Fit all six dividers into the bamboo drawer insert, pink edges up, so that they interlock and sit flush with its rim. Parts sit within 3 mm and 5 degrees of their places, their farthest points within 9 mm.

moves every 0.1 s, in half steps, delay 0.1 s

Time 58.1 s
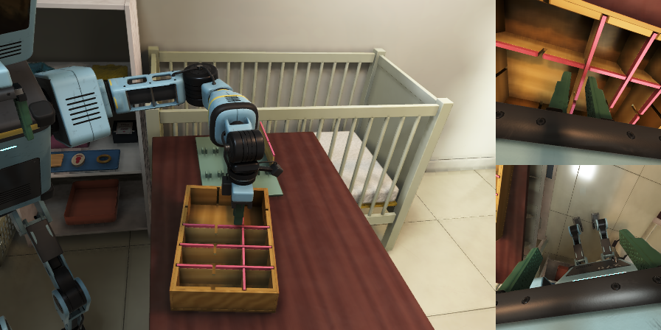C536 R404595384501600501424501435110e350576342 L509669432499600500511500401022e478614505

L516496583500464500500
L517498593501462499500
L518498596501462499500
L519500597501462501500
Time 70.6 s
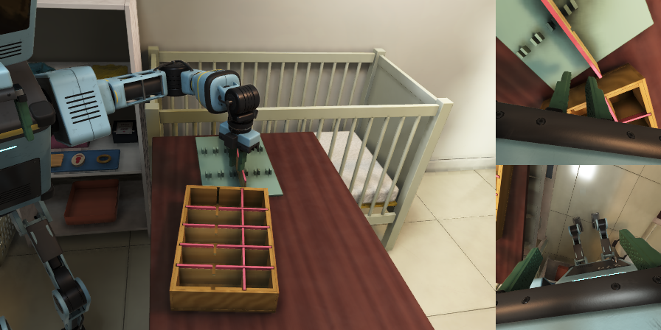C536 R404595384501600501424501435110e350576342 L507668485500600499580499441022e454628540

L499500562500462500500
L499500562500464500500
L499500562501462501500
L499502562501462501500
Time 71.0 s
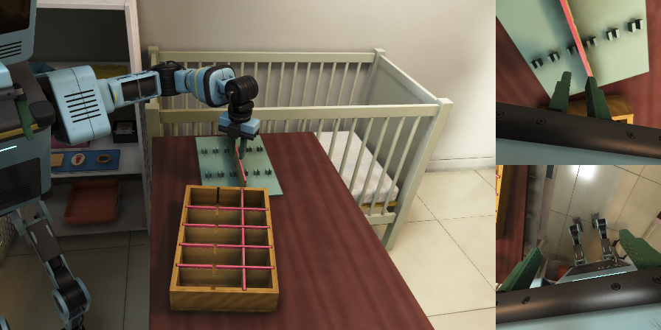C536 R404595384501600501424501435110e350576342 L507668499500600499594500466022e447631545

L499504562500462500500
L498506564500462500500
L498508558500462500500e471504517
L499510551500464500500
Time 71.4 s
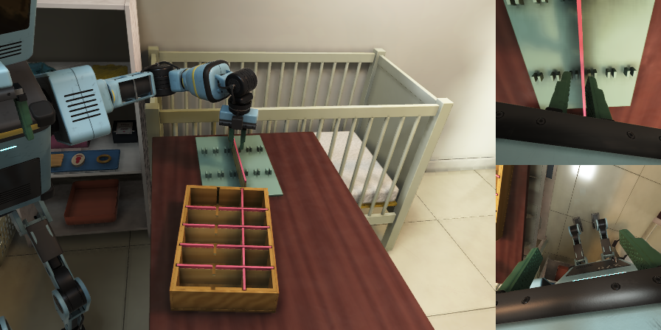C536 R404595384501600501424501435110e350576342 L507669512500600498600500495022e440634549

L499512543500468500500
L500512533500472500500
L501510520500480500500
L500508508500490500500
